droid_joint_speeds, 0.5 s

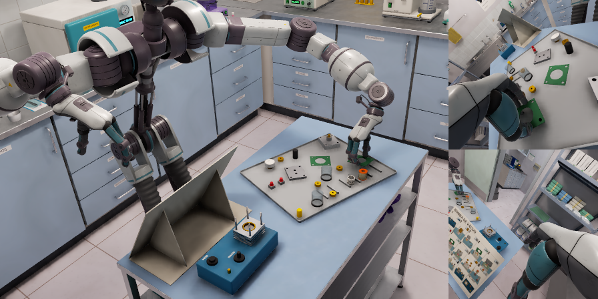R joints 106 106 -64 125 104 -72 1, 448 -498 465, -1 1 -100, 94 35 0, 119, tips 21 -14 152, 30 130 154, 6 130 155. L joints 86 61 -87 74 125 -64 -99, 699 429 48, 11 -2 -99, 8 100 -1, 47, tips 22 -24 153, 33 -89 154, 9 -93 154. Torso joints 510. Base. Camera 1390 -997 1075, -60 60 -53, 74 67 -8

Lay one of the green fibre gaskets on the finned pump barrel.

[0.00, -0.01, 0.00, 0.00, -0.01, 0.00, 0.00, 0.00, 0.000, 0.000, 0.000, 0.000, 0.000, 0.000, 0.000, 0.000, 0.000, 0.18, -0.08, -0.02, 0.27, -0.16, -0.17, 0.19, 0.74, 0.000, 0.000, 0.000, 0.000, 0.000, 0.000, 0.000, 0.000, 0.000, 0.001, 0.000, 0.000, 0.000]
